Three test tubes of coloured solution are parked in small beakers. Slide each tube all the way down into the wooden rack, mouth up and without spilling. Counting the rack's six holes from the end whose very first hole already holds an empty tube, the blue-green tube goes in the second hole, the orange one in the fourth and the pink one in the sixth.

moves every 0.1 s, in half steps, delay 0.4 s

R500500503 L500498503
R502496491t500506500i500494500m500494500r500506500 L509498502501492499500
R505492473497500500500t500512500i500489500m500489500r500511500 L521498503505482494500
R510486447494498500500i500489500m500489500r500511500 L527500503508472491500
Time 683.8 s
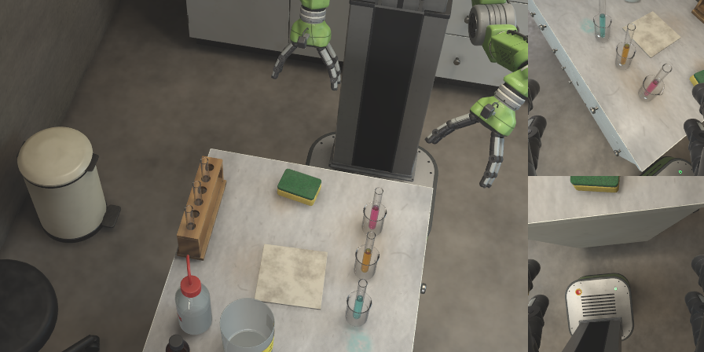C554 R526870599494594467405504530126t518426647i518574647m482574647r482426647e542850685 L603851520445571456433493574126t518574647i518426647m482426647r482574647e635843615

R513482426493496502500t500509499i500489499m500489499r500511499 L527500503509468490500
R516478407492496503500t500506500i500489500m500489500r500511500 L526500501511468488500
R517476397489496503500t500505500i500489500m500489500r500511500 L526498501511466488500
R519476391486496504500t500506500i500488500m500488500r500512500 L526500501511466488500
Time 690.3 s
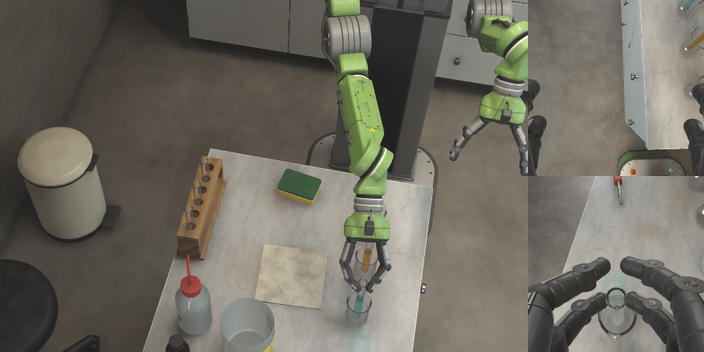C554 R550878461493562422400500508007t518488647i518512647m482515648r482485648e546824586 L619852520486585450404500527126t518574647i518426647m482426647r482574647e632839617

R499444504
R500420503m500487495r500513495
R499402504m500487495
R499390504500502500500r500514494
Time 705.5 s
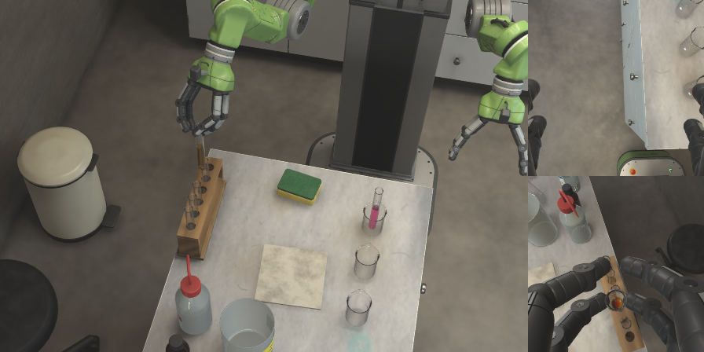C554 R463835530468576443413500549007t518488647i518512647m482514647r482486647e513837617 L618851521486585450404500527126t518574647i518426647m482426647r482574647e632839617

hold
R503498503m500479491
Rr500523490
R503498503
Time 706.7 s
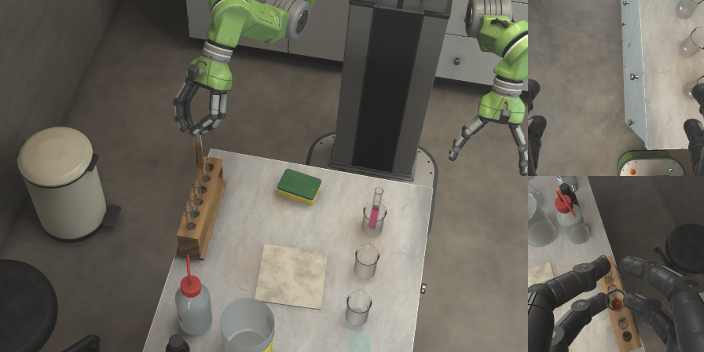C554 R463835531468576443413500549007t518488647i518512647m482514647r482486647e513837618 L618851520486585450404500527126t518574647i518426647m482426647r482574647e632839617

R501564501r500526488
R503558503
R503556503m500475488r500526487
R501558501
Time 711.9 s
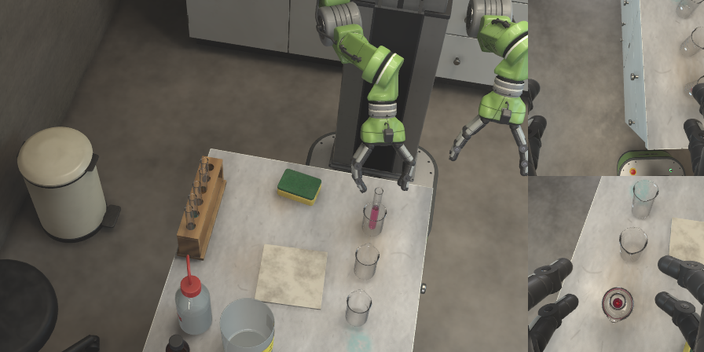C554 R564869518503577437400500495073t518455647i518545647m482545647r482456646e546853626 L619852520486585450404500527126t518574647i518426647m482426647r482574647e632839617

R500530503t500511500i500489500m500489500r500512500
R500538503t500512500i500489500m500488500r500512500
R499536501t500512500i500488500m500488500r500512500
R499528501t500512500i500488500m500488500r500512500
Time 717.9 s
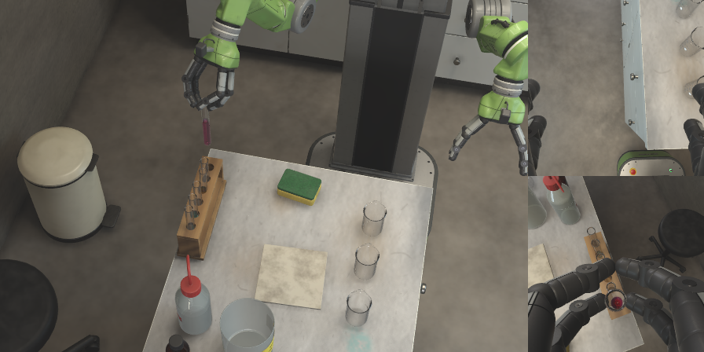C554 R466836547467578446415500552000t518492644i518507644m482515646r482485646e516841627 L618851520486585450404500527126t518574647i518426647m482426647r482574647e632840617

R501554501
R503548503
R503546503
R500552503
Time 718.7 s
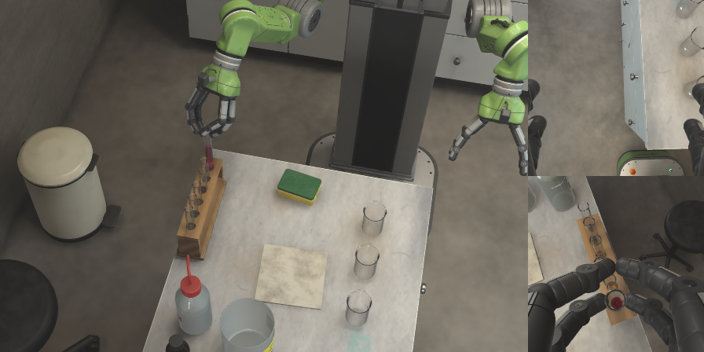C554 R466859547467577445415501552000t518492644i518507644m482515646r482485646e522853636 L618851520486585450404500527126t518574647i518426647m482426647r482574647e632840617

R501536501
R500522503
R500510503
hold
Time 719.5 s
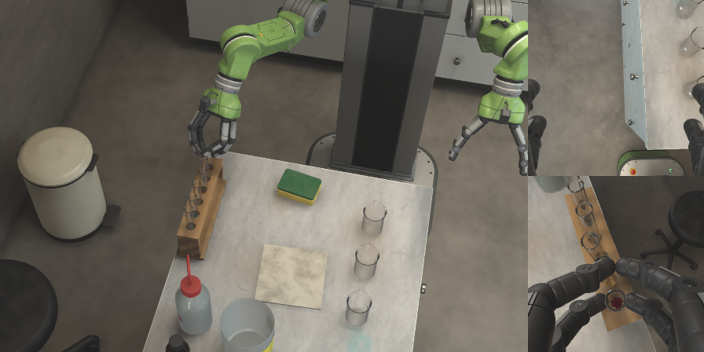C554 R466876547467577445415502552000t518492644i518507644m482515646r482485646e525859642 L618851520486585450404500527126t518574647i518426647m482426647r482574647e632840617

R500484503t500470503i500530503m500523501r500477501
R500468503500502500500t500469501i500532501m500527500r500473500
R502448504i500523500
R502432507r500489499
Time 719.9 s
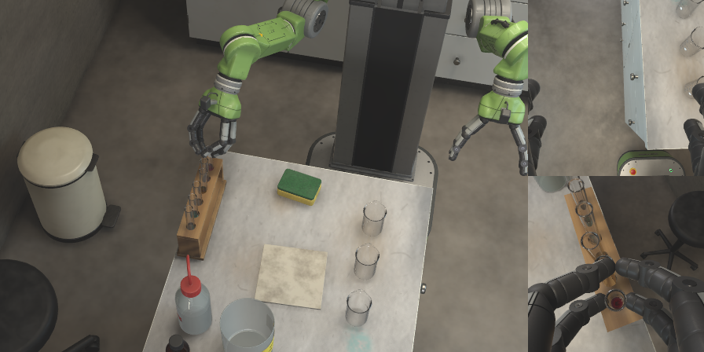C554 R466876547467576444415501552000t518492645i518508644m482515646r482485646e525859642 L618851520486585450404500527126t518574647i518426647m482426647r482574647e632840617

R501422520
R498424536
R496436550m500501500
R496452555
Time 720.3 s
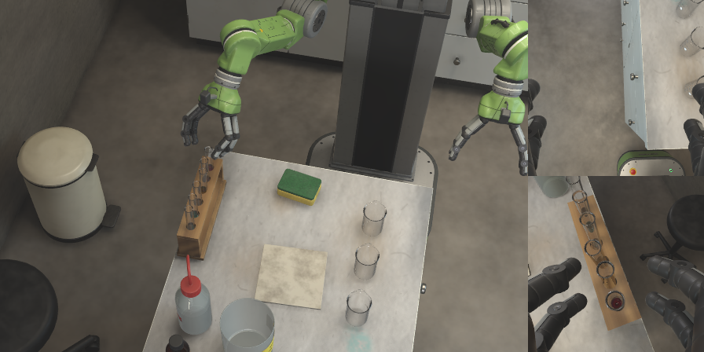C554 R466871547467576444415501552062t518460647i518538647m482538647r482461647e525857640 L618851520486585450404500527126t518574647i518426647m482426647r482574647e632840617

R497468548
R499480534
R500492518
hold
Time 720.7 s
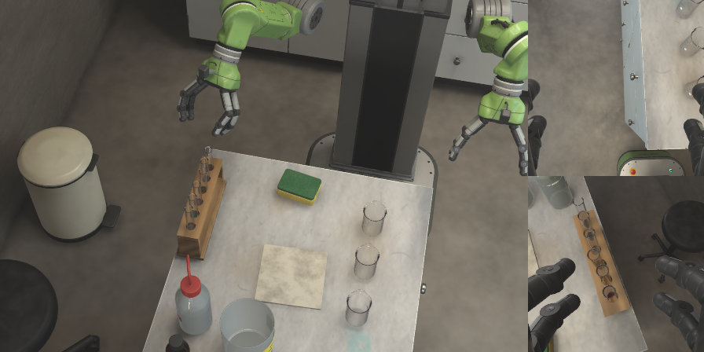C554 R466856553467576444415501552069t518457647i518542647m482543646r482457646e523854640 L618852520486585450404500527126t518574647i518426647m482426647r482574647e632840617

hold
hold
hold
hold
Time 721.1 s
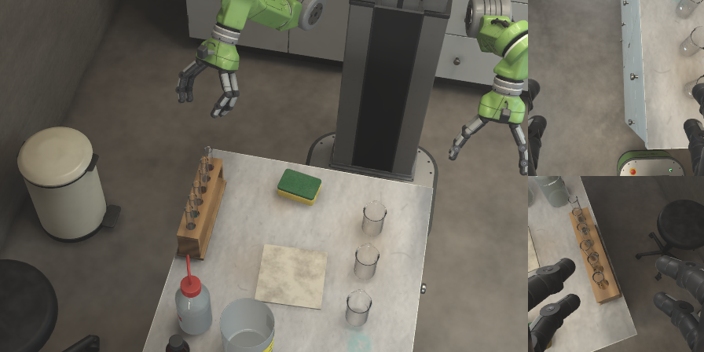C554 R465851561467576444415501552069t518457647i518543647m482543646r482457646e523853642 L618851521486585450404500527126t518574647i518426647m482426647r482574647e632840617

hold
hold
hold
hold
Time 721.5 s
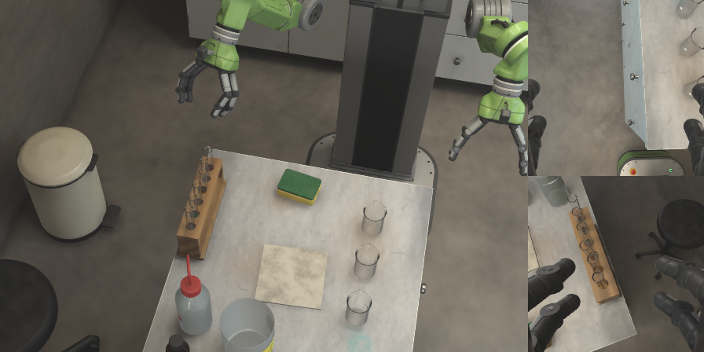C554 R465851560467576444415501552069t518457647i518543647m482543646r482457646e523852642 L618852520486585450404500527126t518574647i518426647m482426647r482574647e632840617

hold
hold
hold
hold
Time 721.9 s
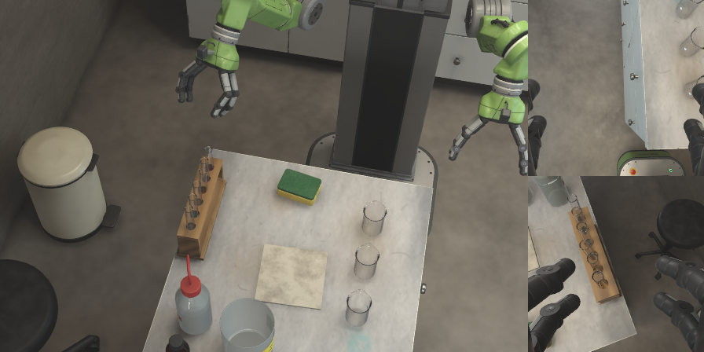C554 R465851561467576444415501552069t518457647i518543647m482543646r482457646e523852642 L618851521486585450404500527126t518574647i518426647m482426647r482574647e632840617

hold
hold
hold
hold
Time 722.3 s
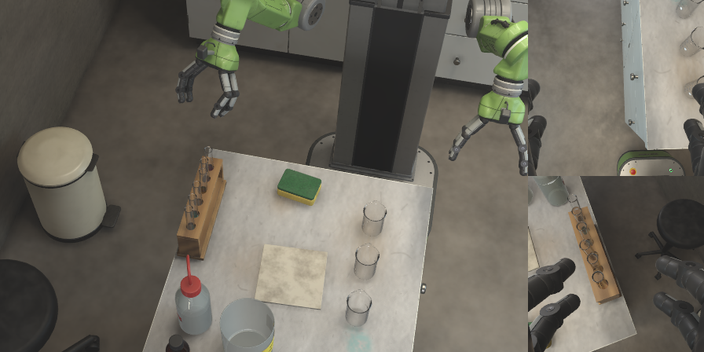C554 R465851560467576444415501552069t518457647i518543647m482543646r482457646e523852642 L618851520486585450404500527126t518574647i518426647m482426647r482574647e632840617

hold
hold
hold
hold
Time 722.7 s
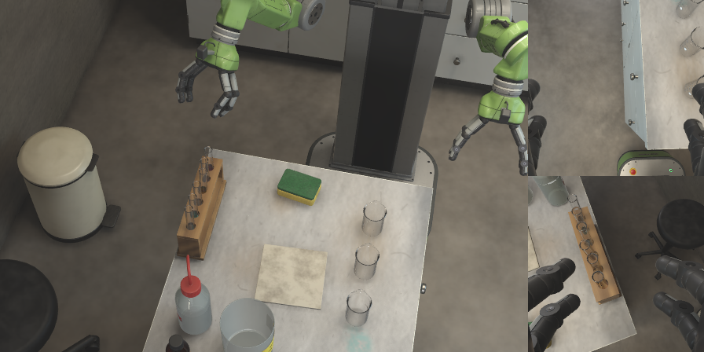C554 R465851561467576444415501552069t518457647i518543647m482543646r482457646e523853642 L618851521486585450404500527126t518574647i518426647m482426647r482574647e632840617

done
